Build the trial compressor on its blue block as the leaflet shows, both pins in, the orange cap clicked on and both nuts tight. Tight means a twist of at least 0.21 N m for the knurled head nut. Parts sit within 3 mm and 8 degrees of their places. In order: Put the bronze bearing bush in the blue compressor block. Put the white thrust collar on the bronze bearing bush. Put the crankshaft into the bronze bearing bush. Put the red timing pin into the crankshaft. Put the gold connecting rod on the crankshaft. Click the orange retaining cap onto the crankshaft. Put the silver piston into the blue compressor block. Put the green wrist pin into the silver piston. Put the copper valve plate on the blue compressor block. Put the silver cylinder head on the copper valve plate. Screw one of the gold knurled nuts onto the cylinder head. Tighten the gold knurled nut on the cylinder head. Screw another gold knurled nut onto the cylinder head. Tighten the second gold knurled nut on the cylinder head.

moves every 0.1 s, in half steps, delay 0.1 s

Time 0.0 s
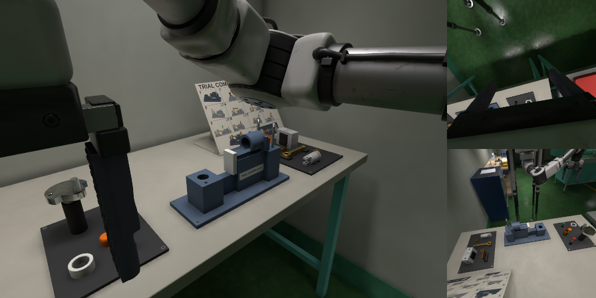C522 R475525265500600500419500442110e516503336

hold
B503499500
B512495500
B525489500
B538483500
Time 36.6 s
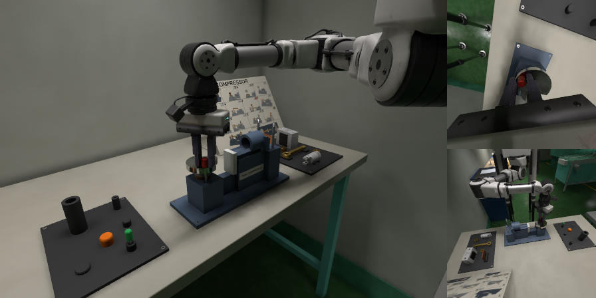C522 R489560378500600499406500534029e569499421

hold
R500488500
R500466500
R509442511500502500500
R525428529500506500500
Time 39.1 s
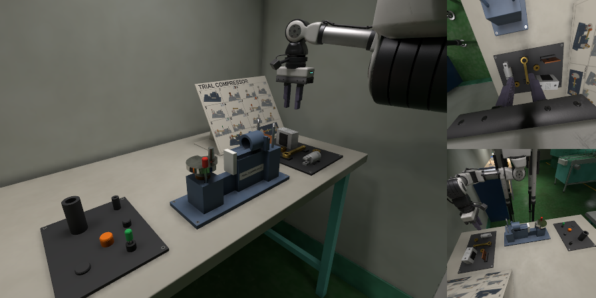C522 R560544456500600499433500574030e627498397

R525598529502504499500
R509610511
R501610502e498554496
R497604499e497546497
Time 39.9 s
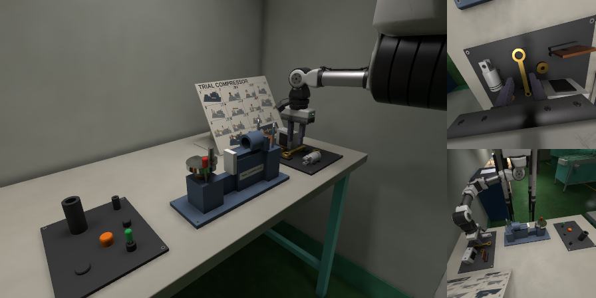C522 R567580463500600499435501576033e627515396

R499504498
hold
hold
hold
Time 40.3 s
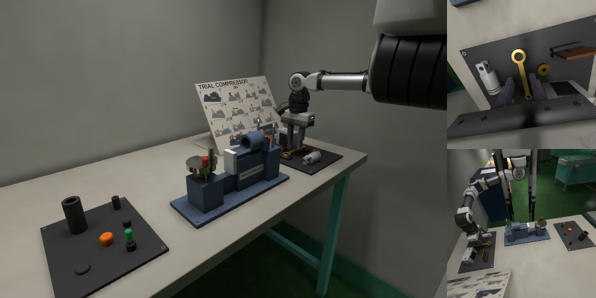C522 R567582463500600500435500576033e627516396

R497522503500502500500
R495540504
R497548503
R499536503
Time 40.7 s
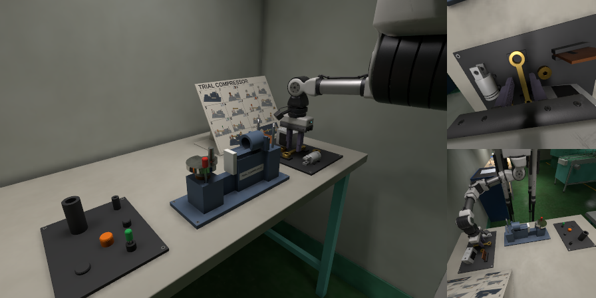C522 R566587463500600499436500577033e626518396

R500522500
hold
hold
R500500500500500500467
hold
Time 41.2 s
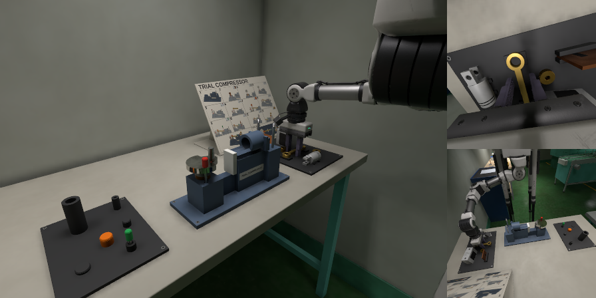C522 R566591463500600499436500577033e625521396

hold
hold
hold
hold
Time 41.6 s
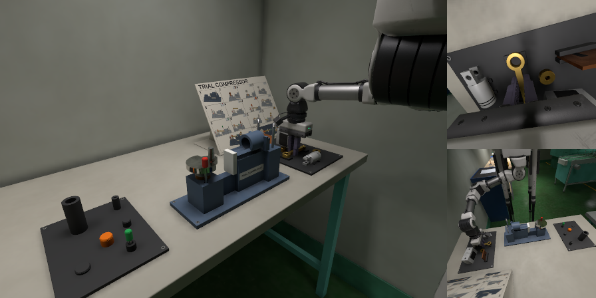C522 R566591463500600499436500577011e625521396

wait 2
R500474500e503480503
R500444500e506466504
R501412502e510454503
R502396499e508448503
